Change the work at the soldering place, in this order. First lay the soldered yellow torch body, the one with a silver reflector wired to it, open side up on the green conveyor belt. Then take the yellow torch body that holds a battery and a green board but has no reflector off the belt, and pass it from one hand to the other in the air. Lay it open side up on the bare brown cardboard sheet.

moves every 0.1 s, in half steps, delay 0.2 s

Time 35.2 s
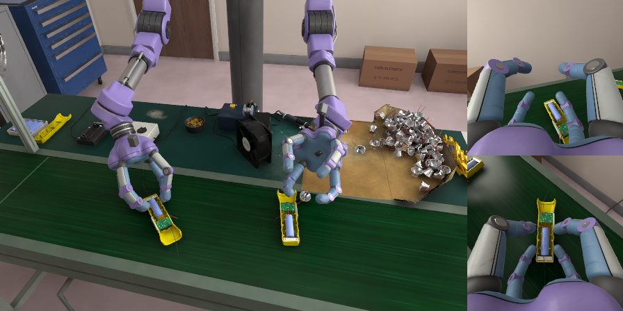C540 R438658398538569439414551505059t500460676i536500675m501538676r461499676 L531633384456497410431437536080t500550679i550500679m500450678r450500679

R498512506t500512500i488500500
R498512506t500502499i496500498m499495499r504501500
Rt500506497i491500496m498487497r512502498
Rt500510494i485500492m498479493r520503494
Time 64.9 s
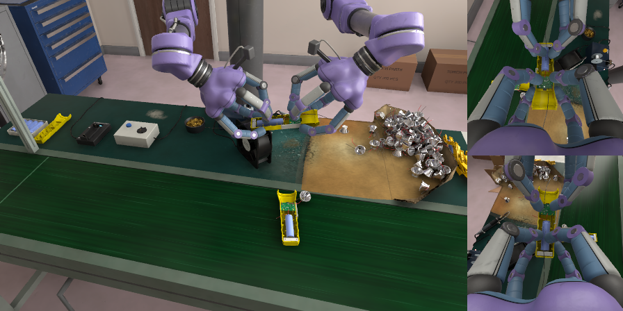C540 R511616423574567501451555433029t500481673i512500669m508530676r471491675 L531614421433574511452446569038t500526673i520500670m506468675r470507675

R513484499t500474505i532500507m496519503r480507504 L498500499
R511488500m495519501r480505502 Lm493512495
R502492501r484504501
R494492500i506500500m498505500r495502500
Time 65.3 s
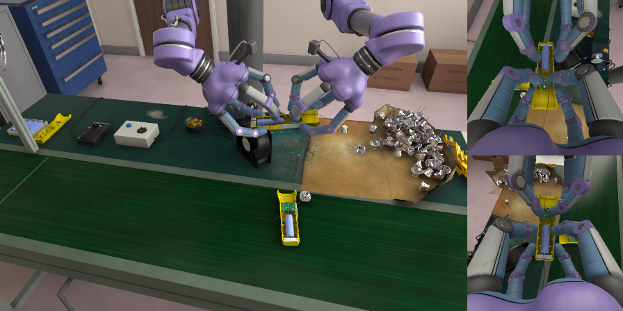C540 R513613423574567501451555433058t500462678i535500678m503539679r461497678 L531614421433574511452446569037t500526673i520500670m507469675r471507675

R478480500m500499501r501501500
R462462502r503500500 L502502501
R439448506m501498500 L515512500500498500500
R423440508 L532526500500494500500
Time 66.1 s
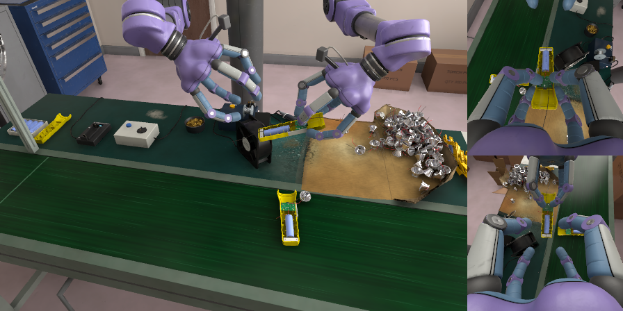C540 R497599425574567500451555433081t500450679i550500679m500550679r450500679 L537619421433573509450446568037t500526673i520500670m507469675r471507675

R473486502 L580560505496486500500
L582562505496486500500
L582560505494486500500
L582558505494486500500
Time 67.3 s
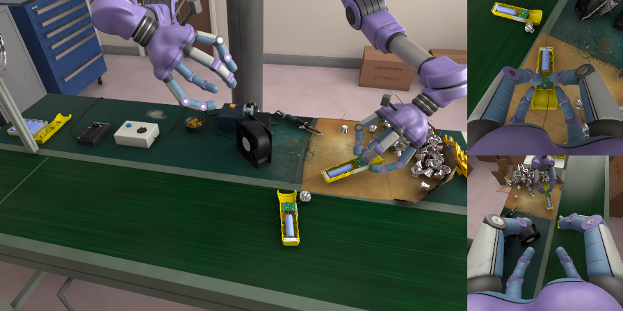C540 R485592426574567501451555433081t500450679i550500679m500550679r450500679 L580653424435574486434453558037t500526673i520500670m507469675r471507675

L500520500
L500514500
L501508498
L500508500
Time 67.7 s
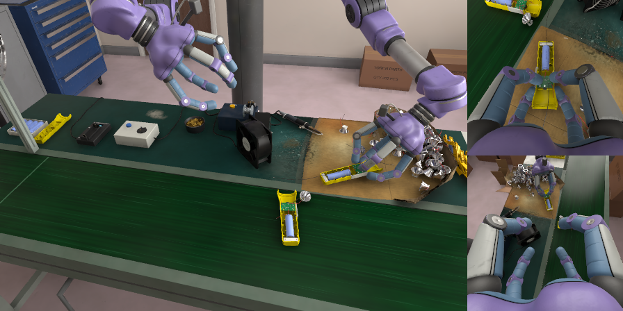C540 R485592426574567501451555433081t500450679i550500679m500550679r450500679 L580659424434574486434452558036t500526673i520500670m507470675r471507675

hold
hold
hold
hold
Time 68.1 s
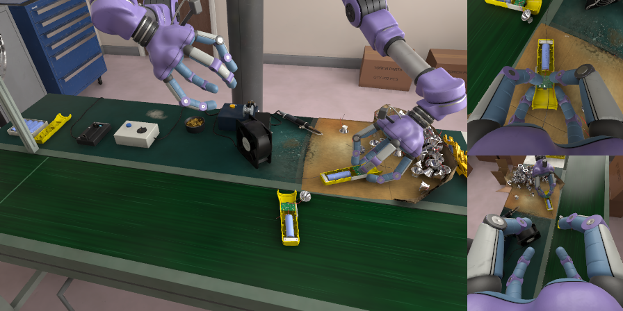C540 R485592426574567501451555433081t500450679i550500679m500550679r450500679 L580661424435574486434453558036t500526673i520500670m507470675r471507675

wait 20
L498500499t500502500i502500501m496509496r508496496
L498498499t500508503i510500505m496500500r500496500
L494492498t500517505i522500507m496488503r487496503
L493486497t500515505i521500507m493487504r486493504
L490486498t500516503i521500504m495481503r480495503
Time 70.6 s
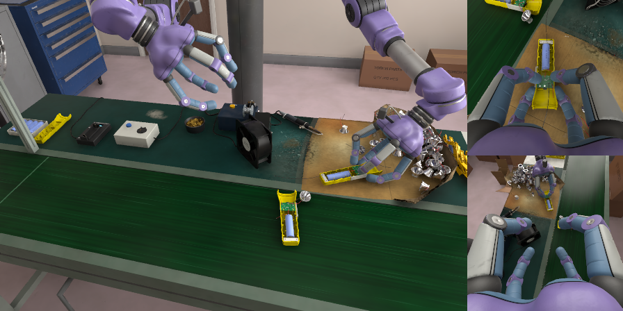C540 R485592426574567501451555433081t500450679i550500679m500550679r450500679 L579660424435574486434453558043t500531675i525500673m507468675r469507675

L492488499m496485502r487496502
L494492498m498490501
L498492499m498494501r495498501
L504478502
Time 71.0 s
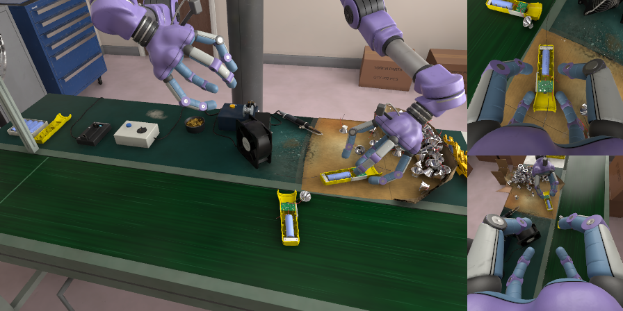C540 R485592426574567501451556433081t500450679i550500679m500550679r450500679 L578657423435575486434453558079t500549679i548500679m500450678r451500679

L512458503m500500501r500501500
L526438506m501503500r502501500
L537428509
L547428511
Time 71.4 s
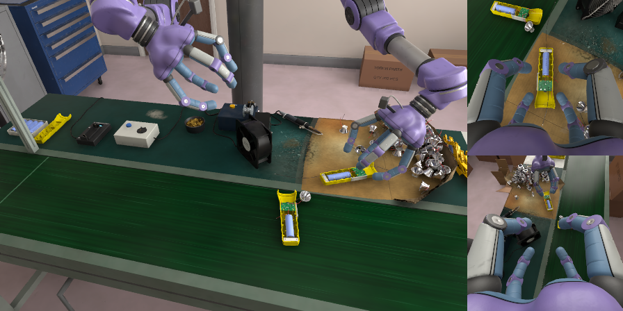C540 R485592426574567501451556433081t500450679i550500679m500550679r450500679 L579651423435575486433453558083t500550679i550500679m499447680r448500679

L550434510
L544448509
L532464507
L518482503
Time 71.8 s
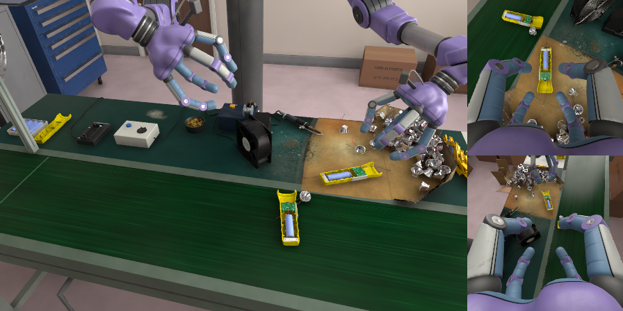C540 R485592426574567501451556433081t500450679i550500679m500550679r450500679 L589637426435575486433453558081t500550679i550500679m500450679r450500679

hold
hold
hold
hold
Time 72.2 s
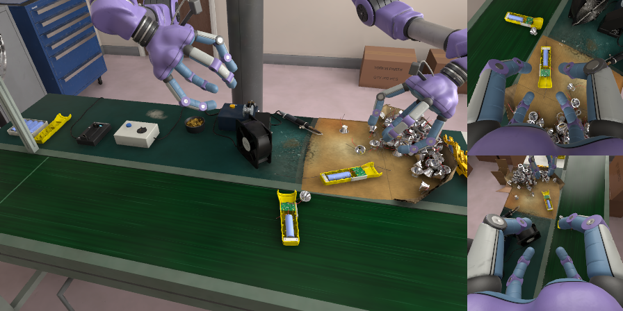C540 R485592426574567501451556433081t500450679i550500679m500550679r450500679 L592633426435574486434453558081t500550679i550500679m500450679r450500679

hold
hold
hold
hold
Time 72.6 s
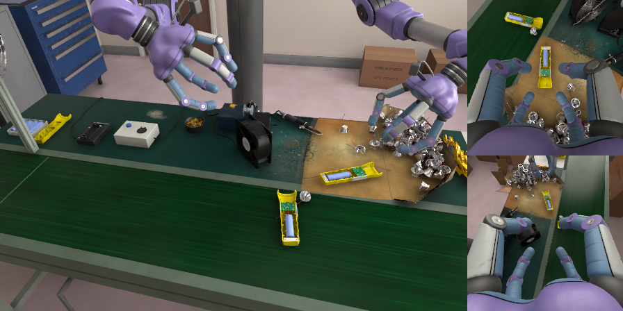C540 R485592426574567501451555433081t500450679i550500679m500550679r450500679 L592633426435574486434453558081t500550679i550500679m500450679r450500679

hold
hold
hold
hold
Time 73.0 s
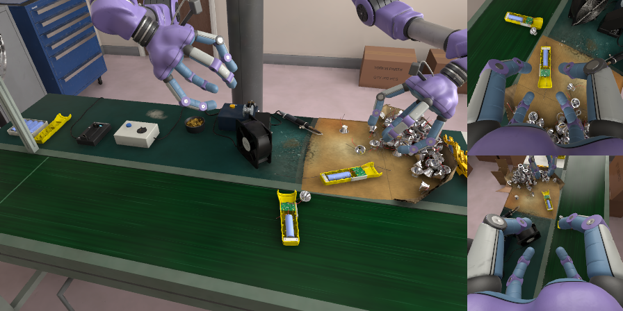C540 R485592426574567501451555433081t500450679i550500679m500550679r450500679 L592633426435574486434453558081t500550679i550500679m500450679r450500679

done
